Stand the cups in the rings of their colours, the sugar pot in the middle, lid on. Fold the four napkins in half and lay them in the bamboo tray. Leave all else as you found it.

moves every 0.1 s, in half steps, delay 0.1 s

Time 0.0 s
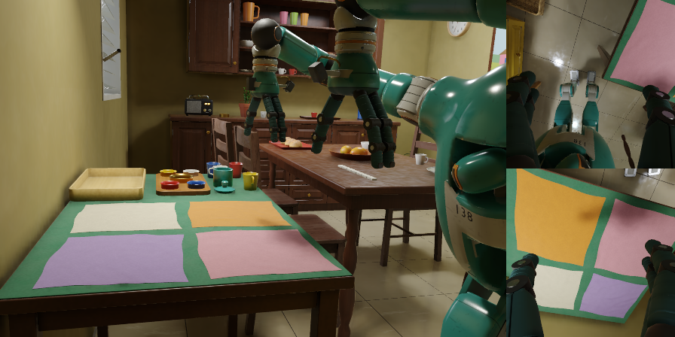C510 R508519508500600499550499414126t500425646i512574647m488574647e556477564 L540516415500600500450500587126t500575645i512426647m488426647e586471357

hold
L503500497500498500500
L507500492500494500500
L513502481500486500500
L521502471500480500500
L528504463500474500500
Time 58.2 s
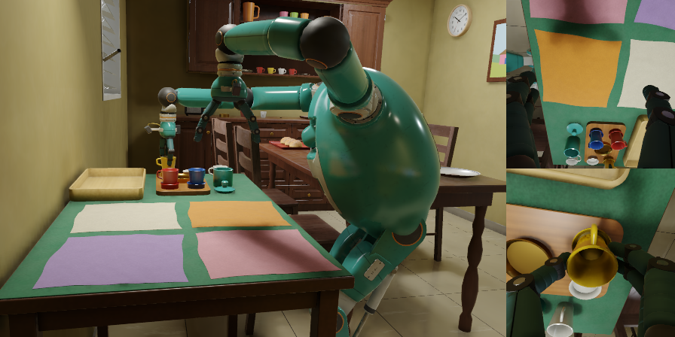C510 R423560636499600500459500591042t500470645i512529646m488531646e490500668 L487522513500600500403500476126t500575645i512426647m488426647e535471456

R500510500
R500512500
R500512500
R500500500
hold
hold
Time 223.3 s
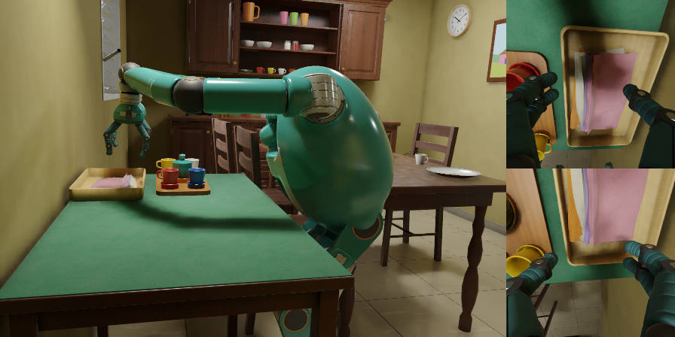C510 R394541617493600498403493476090t500446646i512554647m488554647e448492673 L405541571493600499403493476089t500554646i512447648m488447647e462498521

R516454508i500511500m500511500 L520454492t500516499e501470484
R520460509t500493499i500508499m500509499 L523458489498500499500i500489499m500489499e504464476
R525464509t500498499 L530462487497500501500t500503500m500494499e507462468
R530470511499500502500 L537470485t500502500e509466463
R533468509t500499500 L539470486501500503500t500501500e513462458
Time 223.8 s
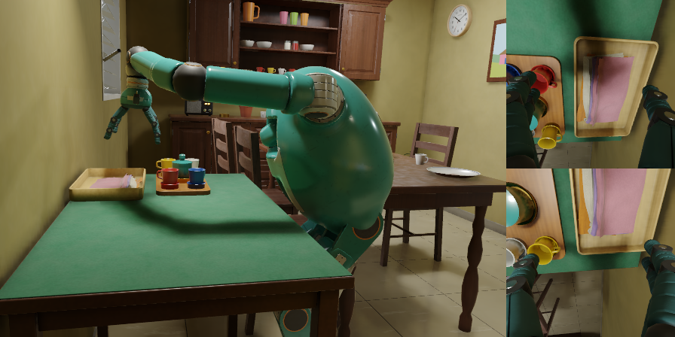C510 R400530619493600498403493476126t500426645i512573647m488574646e449487676 L412530568492600497403492476126t500575646i512426647m488427647e463490515

R535474510499500502500 L541474485e514466458
R535472510 L543472485499500502500e515472463
R537474511499500502500 L541474485e513478469
R537474511499500502500 L541474485499500502500e516474467
R534474512499500502500 L541472485e517468470
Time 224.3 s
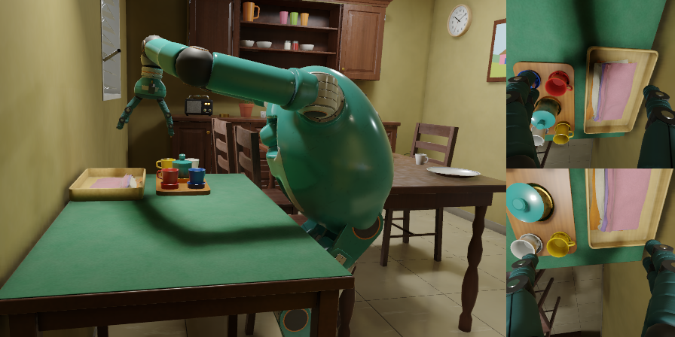C510 R409522622491600497403490476126t500425645i512574647m488574646e454483684 L423522564490599497403489476126t500576645i512426647m488426646e467481504

R535472510499500502500e517480523 L543472485499500502500e519470471
R537474511499500502500 L543476485
R535472510499500504500 L541470485499500502500
R530478511 L537476485
R526480509 L531480490499500502500e518474479
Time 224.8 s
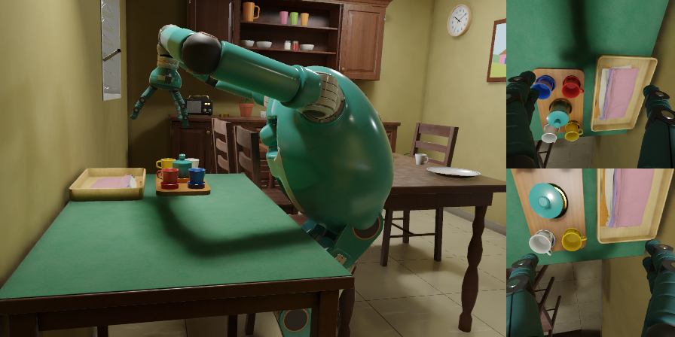C510 R419515625488599496404487476126t500425646i512574647m488574646e458478690 L435515560487599497404487476126t500576645i512426647m488426646e472474496

R520486505500500500500 L520486492e513474486
R511490504 L513490494e510482491
Le504492495
R500500500500500500500 L502498501
hold
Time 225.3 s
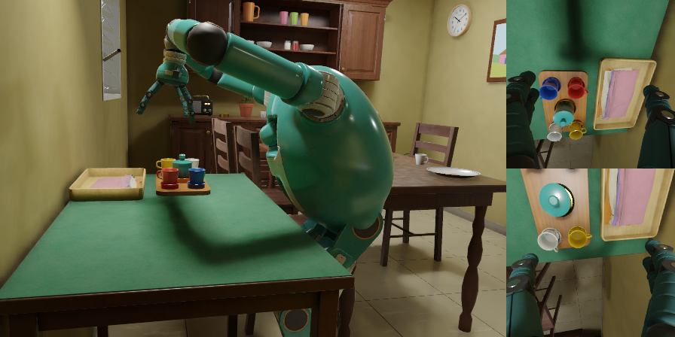C510 R422512626487599496404487476126t500425646i512574647m488574646e461476692 L439512558486599496404486476126t500576645i512426647m488426646e475469492

L500500500
hold
hold
hold
hold
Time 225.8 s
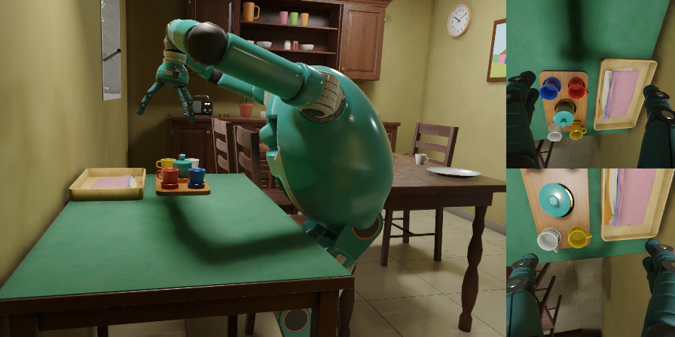C510 R422512626487599496404487476126t500425646i512574647m488574646e461476692 L439512558487599496404486476126t500576645i512426647m488426646e475470493

hold
hold
hold
hold
hold
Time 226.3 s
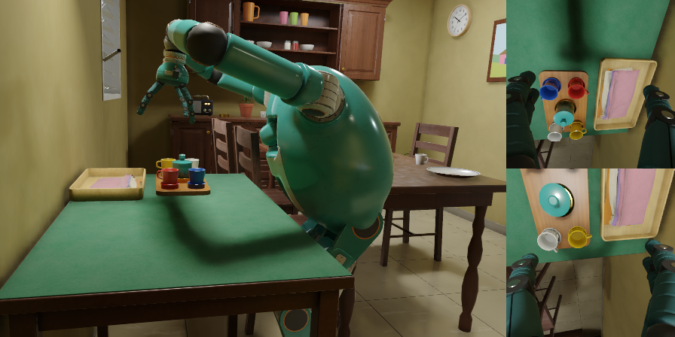C510 R422512626487599496404487476126t500425646i512574647m488574646e461476692 L439512558487599496404486476126t500576645i512426647m488426646e475470493

done
